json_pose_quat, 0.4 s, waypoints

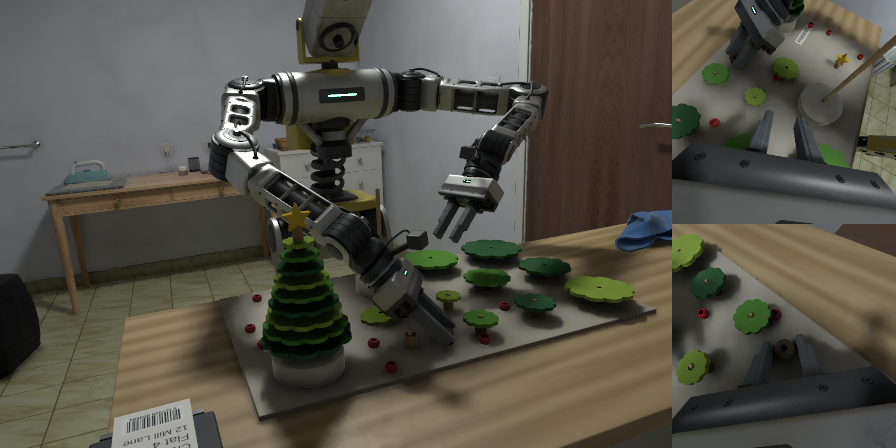R 638 -70 27, 43 56 -71, 79 -61 0, 34. L 464 55 123, 18 -68 -71, -97 -26 0, 30. Base. Camera 1219 -460 377, -91 34 -24, 37 93 -6
{"right": {"position": [0.638, -0.070, 0.027], "rotation": [0.168, -0.828, -0.408, -0.345], "gripper": 0.034}, "left": {"position": [0.464, 0.055, 0.123], "rotation": [0.233, 0.733, -0.563, 0.302], "gripper": 0.030}, "base": [0.000, 0.000, 0.000]}

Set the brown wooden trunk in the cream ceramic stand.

{"right": {"position": [0.638, -0.070, 0.026], "gripper": 0.017}}
